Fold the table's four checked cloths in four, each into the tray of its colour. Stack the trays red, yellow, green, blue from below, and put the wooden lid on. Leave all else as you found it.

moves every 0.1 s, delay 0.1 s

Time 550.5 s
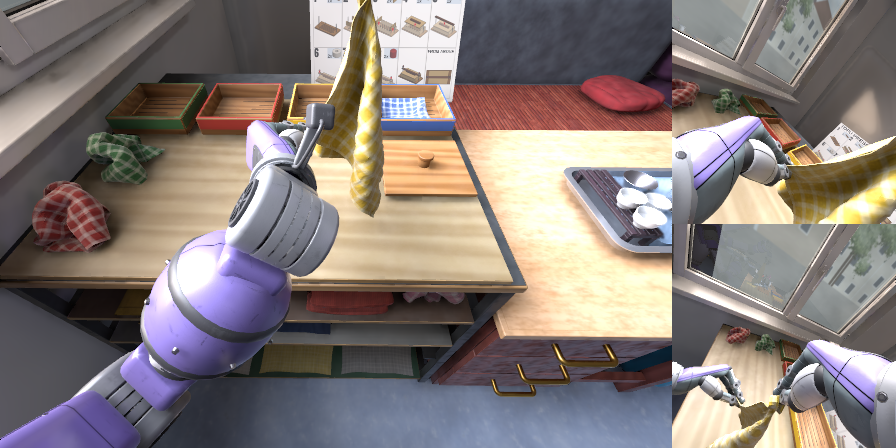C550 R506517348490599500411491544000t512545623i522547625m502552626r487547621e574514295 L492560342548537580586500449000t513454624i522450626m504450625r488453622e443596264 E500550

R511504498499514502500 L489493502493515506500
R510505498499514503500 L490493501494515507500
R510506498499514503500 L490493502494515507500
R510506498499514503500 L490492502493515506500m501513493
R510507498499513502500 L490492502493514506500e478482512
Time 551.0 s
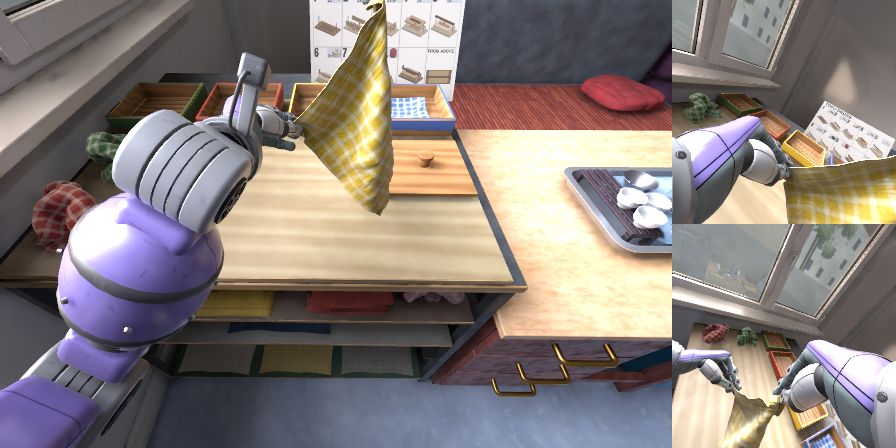C550 R512520347485599502427488567000t512545623i522547625m502552626r487547621e583518292 L486557342563552558567502426000t513454624i522450626m504450625r488453622e432590268 E500550

R509508498499514502500t509539476 L490491502494514507500t508461476
R509508498500514503500 L491491503494514508500i496526486
R509508498500513503500 L492490502495513509500
R509508497500513503500 L493489502497512511500
R509510497499513503500 L492488502497511513500
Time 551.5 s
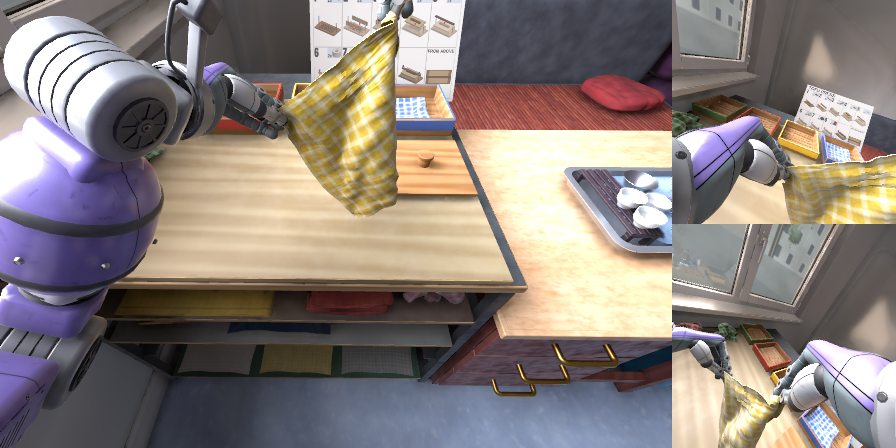C550 R516524346481598505445485582000t512545623i522547625m502552627r487547621e591521288 L482553342566566537547502412000t512453623i522450626m502450625r488454622e422581274 E500550

R509511497500513503500 L493487502497511514500
R508511497500513502500 L494487502498511513500
R507511497500513502500 L495487502498511513500
R506511497499513503500 L495487502498510513500
R506512497499513503500 L496487502499510514500
